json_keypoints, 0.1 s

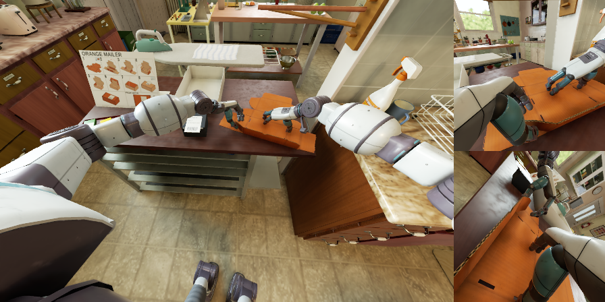R 833 -54 21, 34 -3 -94, 19 98 3, 119, tips 21 -14 151, 30 124 155, 6 130 155. L 768 151 44, -1 -51 -86, -98 16 -9, 39, tips 21 -27 153, 30 -86 154, 6 -87 154. Base. Head 18 55. Camera 172 23 625, 55 18 -82, 31 -95 0
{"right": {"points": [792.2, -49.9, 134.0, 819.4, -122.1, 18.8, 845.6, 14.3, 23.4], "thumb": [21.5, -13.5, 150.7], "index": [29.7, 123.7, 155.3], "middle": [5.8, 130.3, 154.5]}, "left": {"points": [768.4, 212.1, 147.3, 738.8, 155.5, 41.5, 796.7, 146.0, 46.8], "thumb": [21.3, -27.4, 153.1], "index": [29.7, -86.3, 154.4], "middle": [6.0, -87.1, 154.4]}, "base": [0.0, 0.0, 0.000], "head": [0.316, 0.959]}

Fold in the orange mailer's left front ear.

{"right": {"points": [792.7, -52.6, 108.2, 821.0, -119.1, -6.2, 842.4, 4.3, -4.1], "thumb": [25.7, -9.4, 151.6], "index": [35.6, 112.0, 158.0], "middle": [5.7, 130.2, 154.5]}, "left": {"points": [794.6, 196.1, 148.5, 765.9, 139.7, 42.6, 822.0, 130.6, 47.6], "thumb": [21.4, -29.3, 152.8], "index": [30.1, -86.6, 154.5], "middle": [6.0, -87.2, 154.5]}, "base": [0.0, -0.1, 0.000]}
